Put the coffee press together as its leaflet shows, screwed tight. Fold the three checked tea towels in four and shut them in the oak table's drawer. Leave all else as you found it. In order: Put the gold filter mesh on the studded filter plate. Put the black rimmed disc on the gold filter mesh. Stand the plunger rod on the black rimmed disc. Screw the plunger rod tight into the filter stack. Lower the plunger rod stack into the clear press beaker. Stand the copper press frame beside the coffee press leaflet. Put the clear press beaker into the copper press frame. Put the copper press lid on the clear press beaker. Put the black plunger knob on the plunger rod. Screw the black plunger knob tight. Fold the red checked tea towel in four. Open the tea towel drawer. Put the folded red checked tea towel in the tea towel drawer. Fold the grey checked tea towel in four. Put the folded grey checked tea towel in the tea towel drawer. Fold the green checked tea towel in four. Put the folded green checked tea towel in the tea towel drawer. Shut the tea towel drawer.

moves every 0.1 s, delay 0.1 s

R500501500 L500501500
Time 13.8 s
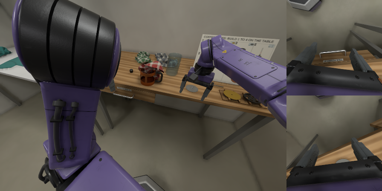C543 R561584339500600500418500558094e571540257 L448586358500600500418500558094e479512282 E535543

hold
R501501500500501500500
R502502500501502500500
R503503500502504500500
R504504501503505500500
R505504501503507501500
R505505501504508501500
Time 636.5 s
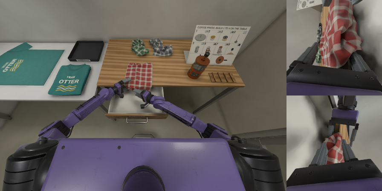C562 R484666345422529555476404517042e591633262 L472668367572526564481597482088e394624264 E500562

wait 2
L501501497
L501501495
L501501491
L501500489501500501500
L501500487
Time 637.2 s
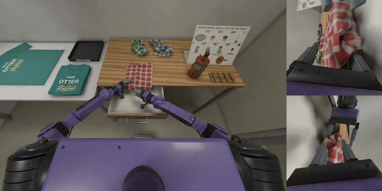C562 R484666345422529555476404517042e591633262 L473668365572526564481597482088e394624263 E500562

L501499487
L501497488
L501495490
L501495492
L501495494
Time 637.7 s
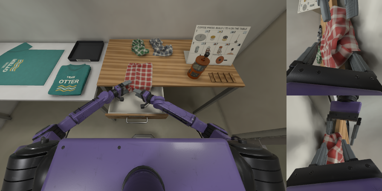C562 R484666345422529555476404517042e591633263 L473667361572526564480597483088e391623259 E500562

L500498496
L500499498
hold
hold
hold
L499502498500501500474
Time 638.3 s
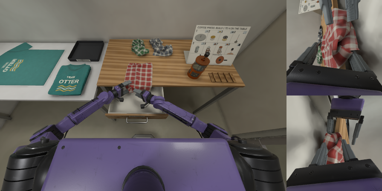C562 R484666345422529555476404517042e591633262 L473666359572526564480597483088e390622259 E500562

L498504497500500500460
L497505496500500500467
L497505496500500500466
L498504496
L498505496
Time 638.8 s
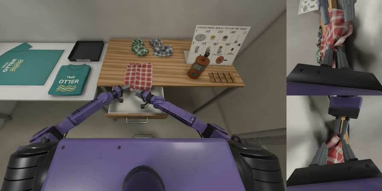C562 R484666345422529555476404517042e591633263 L472667358573526564480597483014e390622257 E500562

hold
L499502498
hold
hold
L500501500
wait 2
L502501501
L503501502
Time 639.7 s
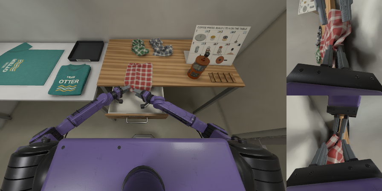C562 R484666345422529555476404517042e591633262 L472668357573526564480597483014e390623256 E500562

L505501504
L505501504500499499500
L505501503
L504501502
hold
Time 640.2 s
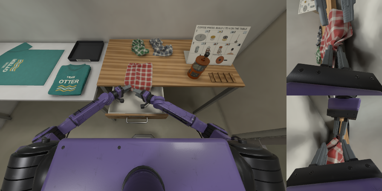C562 R484666345422529555476404517042e591633262 L474668358572525564481597483014e391624257 E500562

L501501501
hold
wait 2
L500501500500500500493
L500501500500500500493
L500501500500500500495
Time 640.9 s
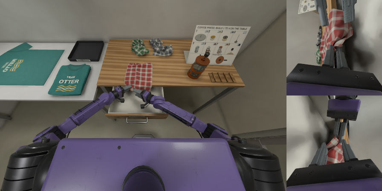C562 R484666345422529555476404517042e591633263 L474668358572525564481597483009e391624258 E500562

L500501500500500500495
hold
hold
R503500499500500500514 L500497500
R506500498 L500492500500500501490
